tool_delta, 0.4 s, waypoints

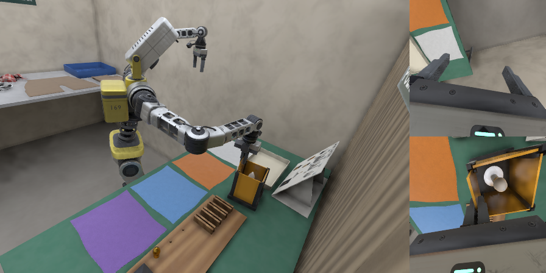R 261 572 794, 0 100 1, 87 0 -49, 3. L -7 283 1366, 0 100 0, -41 0 91, 110. Base. Camera 1596, 6 50 86, 99 -13 0

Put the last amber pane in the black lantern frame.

R499500509500500500497 L500500500
